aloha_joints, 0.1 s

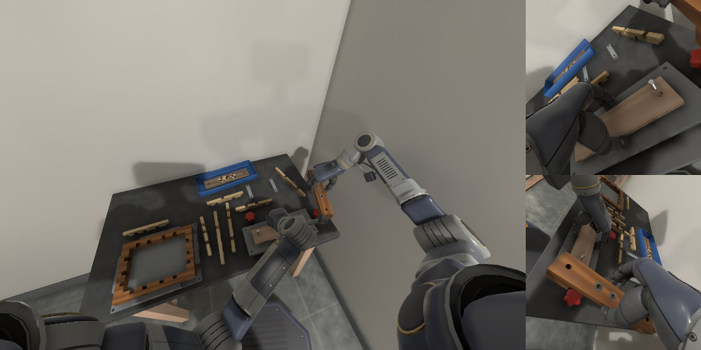R joints 50 63 -68 65 93 -90 -81, 514 -255 121, 0 0 -100, 0 100 0, 34, tips 15 21 124, 23 71 125, 6 70 126, -10 43 56, -22 42 51. L joints -77 25 29 81 -45 -85 60, 410 -95 33, 0 0 -100, -96 -26 0, 52, tips 15 -13 124, 24 -81 126, 7 -80 125, -10 -43 56, -22 -42 51. Torso joints 612. Base. Camera 112 -7 672, 67 -4 -74, -7 -100 0
[-1.340, 0.438, 0.508, 1.416, -0.779, -1.479, 1.050, 0.54, 0.015, -0.013, 0.124, 0.024, -0.081, 0.126, 0.007, -0.080, 0.125, -0.010, -0.043, 0.056, -0.022, -0.042, 0.051, 0.870, 1.094, -1.190, 1.129, 1.616, -1.574, -1.407, 0.36, 0.015, 0.021, 0.124, 0.023, 0.071, 0.125, 0.006, 0.070, 0.126, -0.010, 0.043, 0.056, -0.022, 0.042, 0.051, 0.612, 0.000, 0.000, 0.000]

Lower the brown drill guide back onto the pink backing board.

[-1.340, 0.436, 0.508, 1.412, -0.778, -1.476, 1.051, 0.59, 0.015, -0.011, 0.124, 0.024, -0.084, 0.126, 0.007, -0.084, 0.125, -0.011, -0.044, 0.055, -0.021, -0.041, 0.052, 0.870, 1.095, -1.190, 1.129, 1.617, -1.575, -1.407, 0.20, 0.018, 0.050, 0.115, 0.022, 0.055, 0.121, 0.006, 0.057, 0.121, -0.010, 0.043, 0.056, -0.021, 0.042, 0.051, 0.612, 0.000, 0.000, 0.000]
